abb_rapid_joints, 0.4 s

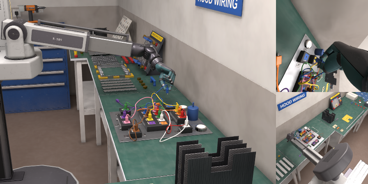R joints 3 80 204 -54 -59 22, 785 -187 117, -23 -64 -74, 94 -33 0, 0, tips 16 40 121, 16 63 122, 7 32 70, -8 29 64, -16 31 56. Torso joints 698. Base. Camera 383 -1828 678, 14 93 -33, 99 -15 0
MoveAbsJ [2.8,79.6,204.4,-53.7,-58.7,22.3], vmax, fine, tool0;
g_MoveTo 0.0;
Set_thumb [15.9,40.3,121.1];
Set_index [15.6,62.9,122.2];
Set_middle [6.9,32.2,70.2];
Set_ring [-7.6,28.6,64.2];
Set_little [-16.5,30.6,56.0];
Set_torso [698.2];
Set_base [0.0,0.0,0.0];

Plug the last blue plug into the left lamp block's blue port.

MoveAbsJ [1.6,76.1,245.6,-63.0,-64.2,27.8], vmax, fine, tool0;
g_MoveTo 0.6;
Set_thumb [17.4,48.5,117.8];
Set_index [17.1,53.7,120.2];
Set_middle [6.8,31.8,70.6];
Set_ring [-8.0,28.2,62.9];
Set_little [-16.2,30.6,57.2];
Set_base [-0.1,0.1,0.0];
